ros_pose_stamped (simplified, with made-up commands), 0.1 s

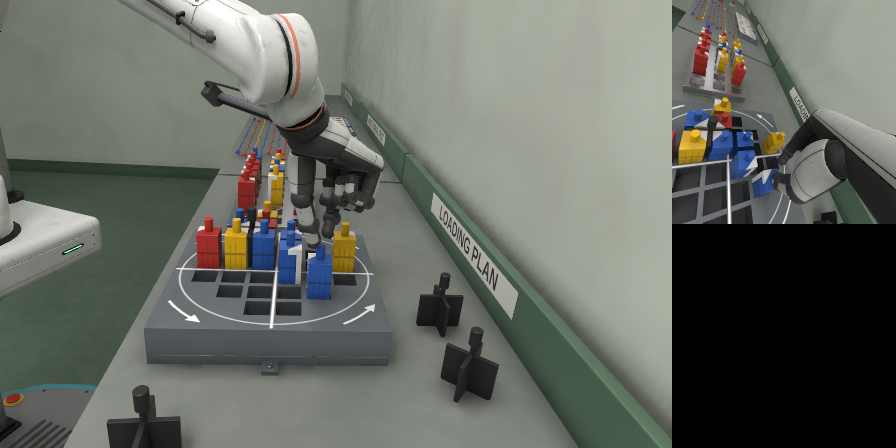R 679 127 164, 0 6 -100, 25 97 5, 6, tips 21 46 176, 22 83 178, 9 64 89, -14 61 80, -31 59 73. Camera 907 -492 443, -29 88 -37, 94 34 7
pose: {position: {x: 0.6793, y: 0.1269, z: 0.1643}, orientation: {x: -0.126, y: -0.992, z: -0.028, w: 0.005}}
gripper: {position: 0.0060}
thumb: {thumb_x: 0.0211, thumb_y: 0.0464, thumb_z: 0.1762}
index: {index_x: 0.0223, index_y: 0.0834, index_z: 0.1780}
middle: {middle_x: 0.0094, middle_y: 0.0640, middle_z: 0.0894}
ring: {ring_x: -0.0142, ring_y: 0.0606, ring_z: 0.0797}
little: {little_x: -0.0310, little_y: 0.0590, little_z: 0.0725}

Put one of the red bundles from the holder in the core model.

pose: {position: {x: 0.6601, y: 0.1646, z: 0.1783}, orientation: {x: -0.125, y: -0.992, z: -0.028, w: 0.005}}
gripper: {position: 0.0212}
thumb: {thumb_x: 0.0212, thumb_y: 0.0364, thumb_z: 0.1762}
index: {index_x: 0.0216, index_y: 0.0954, index_z: 0.1780}
middle: {middle_x: 0.0089, middle_y: 0.0626, middle_z: 0.0973}
ring: {ring_x: -0.0142, ring_y: 0.0581, ring_z: 0.0871}
little: {little_x: -0.0305, little_y: 0.0558, little_z: 0.0774}
